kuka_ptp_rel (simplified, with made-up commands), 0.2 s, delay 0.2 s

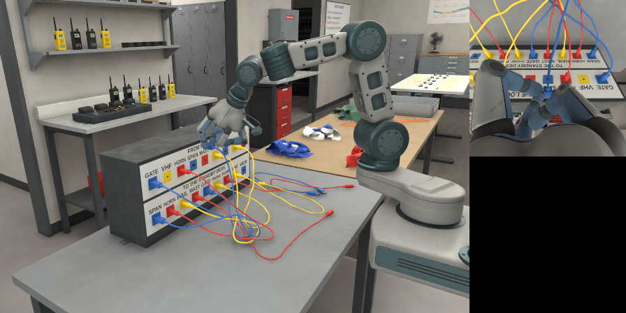R joints 24 -64 9 102 26 41 -27, 636 135 259, 52 0 -86, 61 70 37, 26, tips 0 -25 127, -23 0 98, 0 21 157, -20 0 157. Torso joints 586. Base. Camera -8 963 571, 54 -78 -31, -83 -56 -2

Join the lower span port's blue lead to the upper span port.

PTP_REL {A1 3.82, A2 -4.15, A3 4.68, A4 0.10, A5 -1.05, A6 -4.74, A7 2.47}
GRIP(11.3)
